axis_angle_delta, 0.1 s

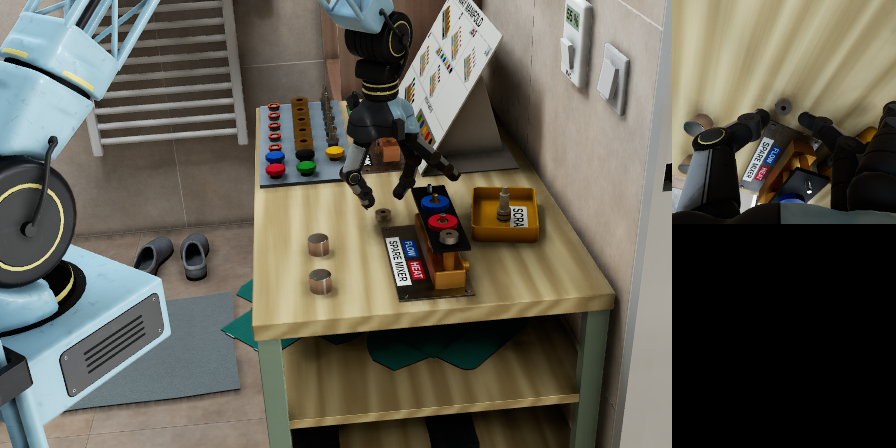R 753 -37 54, 1 1 -100, 89 -46 0, 38, tips 0 -31 176, 30 125 157, 0 30 178, -30 124 157. Camera -374 -780 724, 70 53 -47, 58 -82 -6

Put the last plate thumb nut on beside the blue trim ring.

position: 0.0 0.0 -1.9; gripper: 2.9; thumb: 0.0 0.6 -0.2; index: 0.0 -0.4 0.3; middle: 0.0 -0.8 -0.2; ring: 0.0 -0.2 0.2
